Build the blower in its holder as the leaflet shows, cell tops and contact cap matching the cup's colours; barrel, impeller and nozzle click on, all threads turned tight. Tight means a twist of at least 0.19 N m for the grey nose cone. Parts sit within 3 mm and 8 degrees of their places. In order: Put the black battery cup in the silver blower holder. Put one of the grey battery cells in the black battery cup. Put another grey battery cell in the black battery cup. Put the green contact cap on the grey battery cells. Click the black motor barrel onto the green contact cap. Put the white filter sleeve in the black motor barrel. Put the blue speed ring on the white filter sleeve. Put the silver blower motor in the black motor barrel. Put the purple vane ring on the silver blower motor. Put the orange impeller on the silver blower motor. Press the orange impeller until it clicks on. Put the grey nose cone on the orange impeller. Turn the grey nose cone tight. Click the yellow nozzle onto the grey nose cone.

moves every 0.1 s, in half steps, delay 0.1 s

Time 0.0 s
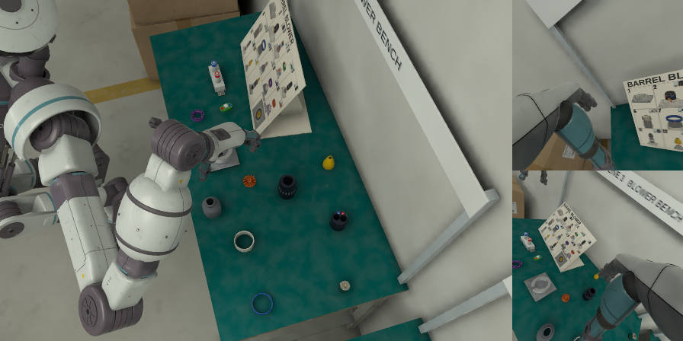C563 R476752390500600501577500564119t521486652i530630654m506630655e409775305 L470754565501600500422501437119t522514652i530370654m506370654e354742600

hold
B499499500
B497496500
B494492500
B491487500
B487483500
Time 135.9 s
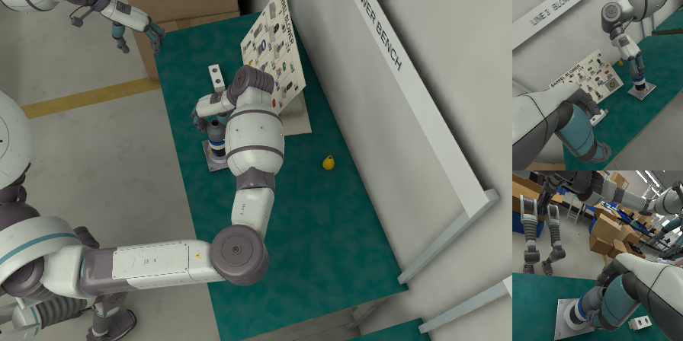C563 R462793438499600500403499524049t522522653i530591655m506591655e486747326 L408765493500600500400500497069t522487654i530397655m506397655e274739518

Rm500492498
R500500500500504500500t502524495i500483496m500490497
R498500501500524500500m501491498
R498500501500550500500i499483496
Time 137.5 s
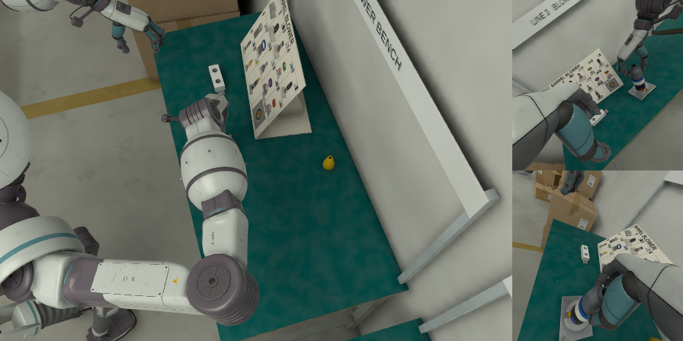C563 R462793440499600500532500595046t521523653i530590655m506590655e480725302 L408765493500600500400500497069t522487654i530397655m506397655e274739518

R503498505501584497500e516526561
R503498505501592497500
R500498507501596497500t504524495e494464599
R502498506500596496500
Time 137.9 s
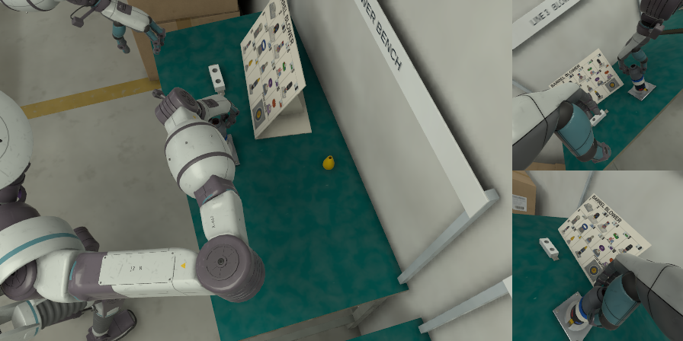C563 R463793441499600501582500557046t521523653i530590655m506590654e482728314 L408765493500600500400500497069t522487654i530397655m506397655e274739518

R504498502498588497500e484468605
R503498501498572497500e489486586
R503498501496548498500
R500498500496524498500e497502533
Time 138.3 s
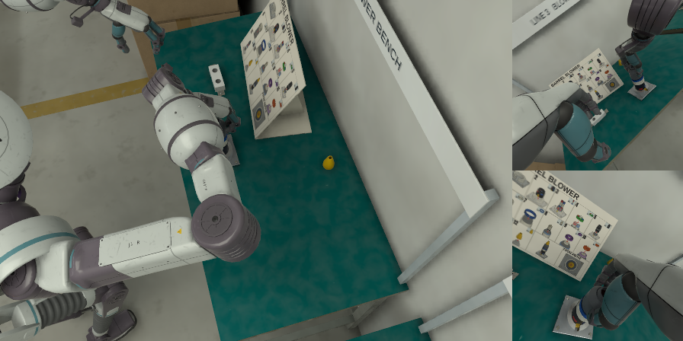C563 R463794441500600501600500503046t521523653i530590655m506590654e480723333 L408765493500600500400500497069t522487654i530397655m506397655e274739518

hold
hold
hold
Rt502514498i500491499m500495499
Rt500501500i500499500m500499500
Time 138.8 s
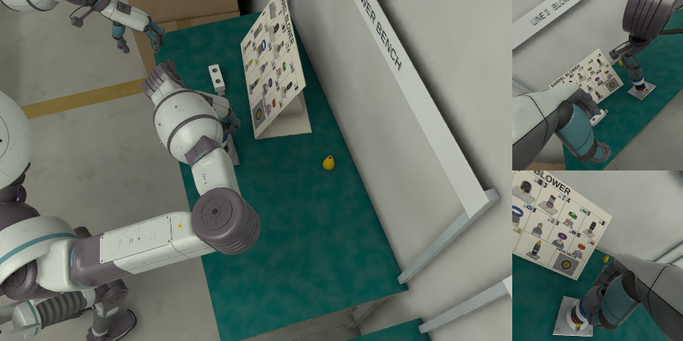C563 R463794441501600499600499497046t521523653i530590655m506590654e480724337 L408765493500600500400500497069t522487654i530397655m506397655e274739518

Rt500499500i500501500m500501500
hold
Rt500500499i500501500m500501500
Ri500501500m500501500
Rt500496500i500504500m500505500
R500500500500496500500t500494500i500507499m500508499
R500500500500472500500t500495501i500506500m500507500
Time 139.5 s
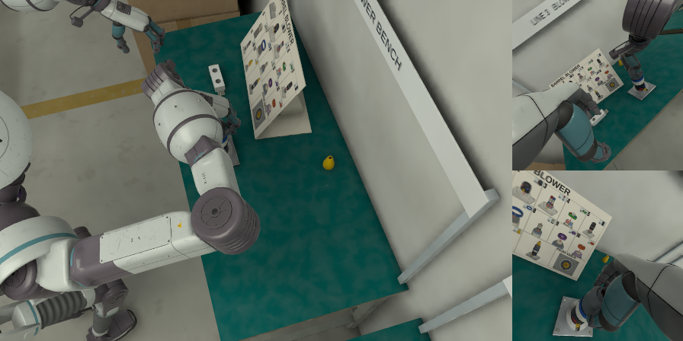C563 R463793441501600499600499496052t521520653i530593655m506593655e480724337 L408765493500600500400500497069t522487654i530397655m506397655e274739518

R498500501500446500500t500499500m500503500e512512440
R498500497501422502500
R497502495501406502500m500499500e515536393
R497500495503400501500
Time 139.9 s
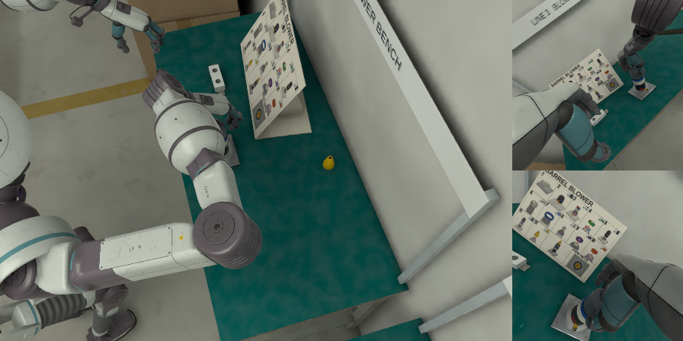C563 R463793441501600499595499532062t521516653i530599655m506599655e481726327 L408765493500600500400500497069t522487654i530397655m506397655e274739518

R498500497503400501500
R498500497504410502500e491498416
R500500496502422503500e482464438
R500498496502428503500e484468456
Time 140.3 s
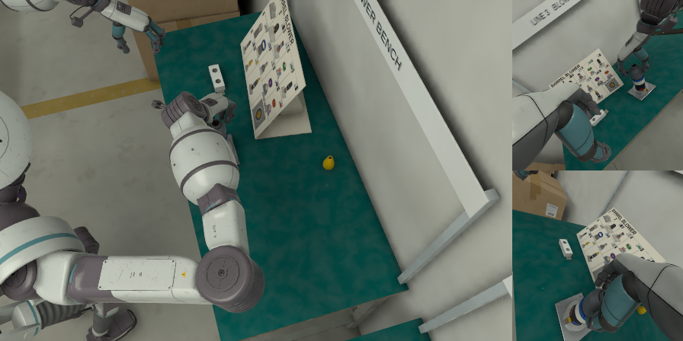C563 R462794441502600499551500586062t521517653i530599655m506599655e482730307 L408765493500600500400500497069t522487654i530397655m506397655e274739518

R501500497502432503500
R502502496502434503500e507534481
R502502496502434503500
R503502498501432502500e515550505
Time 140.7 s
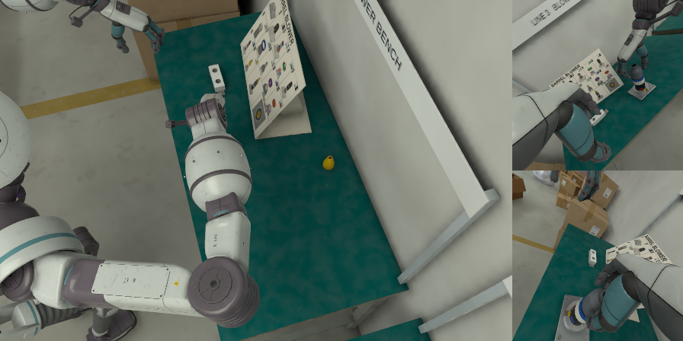C563 R461793440501600500502499600062t521517653i530599655m506599655e480728301 L407765493500600500400500497069t522487654i530397655m506397655e274739518

R502500499499432503500
R501502497499430503500
R502502496499424503500e517552549
R502504496498416501500
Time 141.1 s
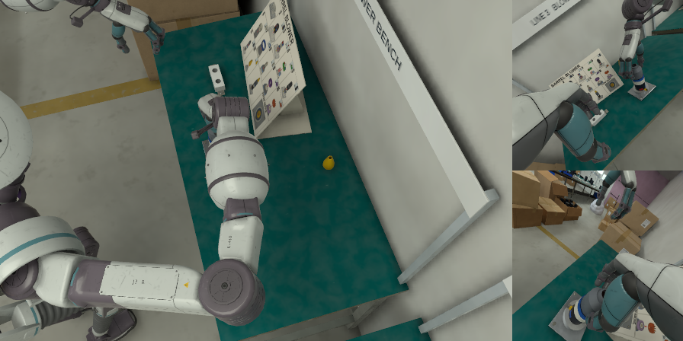C563 R462793439500600502453499588062t521517653i530599655m506599655e483738304 L408765493500600500400500497069t522487654i530397655m506397655e274739518

R502504499498418501500
R503502501497430502500
R500500500497454502500
R500500500498480501500
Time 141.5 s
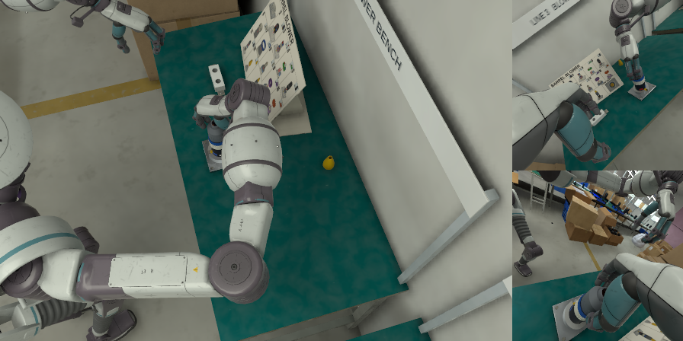C563 R462793439499600502413498549062t521517653i530599655m506599655e486745317 L408765493500600500400500497069t522487654i530397655m506397655e274739518

hold
hold
hold
hold
